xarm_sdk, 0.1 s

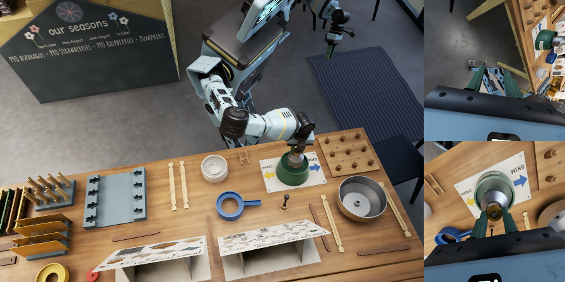R 483 -199 193, 1 -1 -100, 78 63 0, 31. L 301 406 217, 17 -53 -83, -3 -84 54, 42. Base. Camera 774 -984 1469, -41 38 -83, 76 64 -8
right.set_servo_cartesian([483.3, -199.5, 192.7, 179.8, 0.7, 128.8])
right.set_gripper_position(242)
left.set_servo_cartesian([300.9, 405.9, 216.8, 147.0, -9.0, 3.7])
left.set_gripper_position(326)
base.move(0.0, 0.0, 0.0)

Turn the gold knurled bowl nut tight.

right.set_servo_cartesian([483.3, -199.2, 192.9, 179.8, 0.7, 100.8])
right.set_gripper_position(203)
left.set_servo_cartesian([300.9, 406.1, 216.8, 147.0, -9.0, 3.7])
